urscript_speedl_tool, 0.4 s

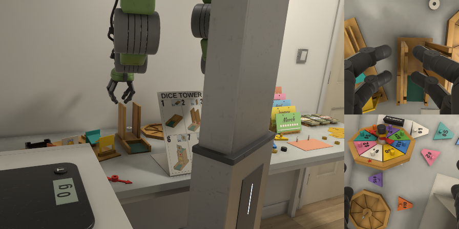R 294 147 1322, 13 94 31, 65 16 -75, 126, tips 18 -74 147, 18 74 147, -18 74 147, -18 -74 147. L -208 271 1201, -11 97 23, 90 1 43, 23, tips 19 20 147, 18 -20 146, -18 -20 147, -18 20 146. Base. Camera 460, 2 26 96, 100 -6 0

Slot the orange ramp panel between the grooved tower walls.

speedl(in_tool([0.000, 0.001, -0.001, 0.00, 0.00, 0.00]), a=5) # right
rq_move(0) # right
set_thumb([0.000, 0.000, 0.000]) # right
set_index([0.000, 0.000, 0.000]) # right
set_middle([0.000, 0.000, 0.000]) # right
set_ring([0.000, 0.000, 0.000]) # right
speedl(in_tool([0.029, -0.190, -0.026, -0.06, 0.19, -0.36]), a=5) # left
rq_move(207) # left
set_thumb([0.000, 0.000, 0.000]) # left
set_index([0.000, 0.000, 0.000]) # left
set_middle([0.000, 0.000, 0.000]) # left
set_ring([0.000, 0.000, 0.000]) # left
set_base([0.000, 0.000, 0.000])
